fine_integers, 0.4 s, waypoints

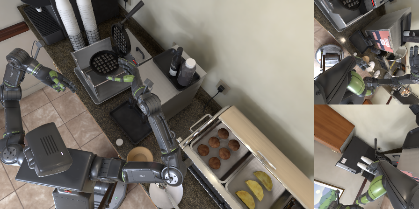R 412 -186 602, 18 98 1, 97 -17 -15, 92, tips 15 -7 124, 21 101 125, 4 100 125, -12 101 122, -28 101 104. L 332 14 508, -52 -86 -2, -39 22 89, 60, tips 15 -10 125, 23 -86 126, 6 -84 125, -10 -40 66, -21 -39 59. Camera -59 -375 1285, 45 -1 -90, 15 -98 9
41202,-18598,60165,-13874,-9905,-12322,9210,1526,-666,12415,2108,10059,12527,402,10029,12527,-1245,10137,12167,-2809,10051,10426,33230,1432,50816,13922,-7694,-618,5995,1491,-1002,12465,2345,-8557,12556,577,-8437,12541,-999,-3995,6565,-2130,-3906,5901

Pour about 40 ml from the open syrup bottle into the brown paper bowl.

39587,-18951,49554,-11327,-11678,-12143,9189,1503,-615,12447,2111,10063,12525,399,10011,12528,-1255,10167,12163,-2813,10095,10424,33002,-2429,43494,16436,-2086,-4138,5986,1514,-967,12461,2346,-8461,12556,677,-8456,12540,-998,-3994,6658,-2127,-3907,6011
